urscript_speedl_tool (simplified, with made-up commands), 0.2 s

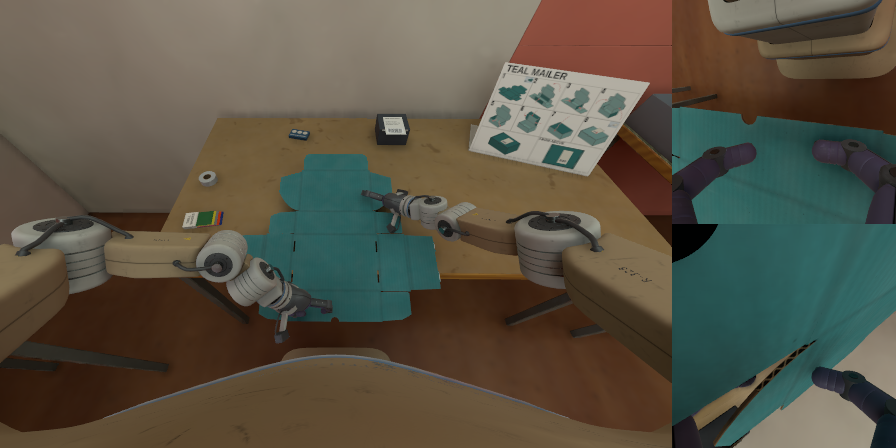R 115 598 524, -55 50 67, -77 -61 -18, 44, tips 0 -30 130, 0 30 131. L -54 636 165, 42 91 0, -91 42 1, 44, tips 0 31 130, 0 -30 131. Base. Head 0 55. Camera 632, 0 82 57, 100 0 0

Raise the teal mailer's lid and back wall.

right: speedl(in_tool([0.003, 0.004, 0.001, 0.00, 0.00, 0.00]), a=5)
right: rq_move(166)
right: set_thumb([0.000, 0.000, 0.000])
right: set_index([0.000, 0.000, 0.000])
left: speedl(in_tool([0.000, 0.000, 0.000, 0.00, 0.00, 0.00]), a=5)
left: rq_move(166)
left: set_thumb([0.000, 0.000, 0.000])
left: set_index([0.000, 0.000, 0.000])
set_base([0.000, 0.000, 0.00])
set_head([0.00, 0.00])
